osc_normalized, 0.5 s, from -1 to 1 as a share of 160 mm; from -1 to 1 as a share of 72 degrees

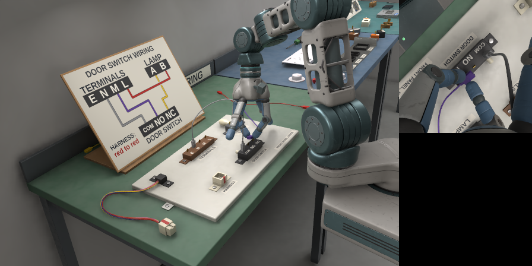R 437 88 65, -18 23 -96, 97 20 -13, 8, tips 0 -13 157, 120 0 141, 0 14 157, -121 0 141. Base. Camera -187 862 601, 65 -60 -47, -70 -71 -8

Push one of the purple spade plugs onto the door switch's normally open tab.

[0.004, -0.003, -0.054, 0.000, 0.000, 0.000, 0.94, 0.000, 0.000, 0.000, 0.000, 0.000, 0.000, 0.000, 0.000, 0.000, 0.000, 0.000, 0.000, 0.000, 0.000, 0.000]
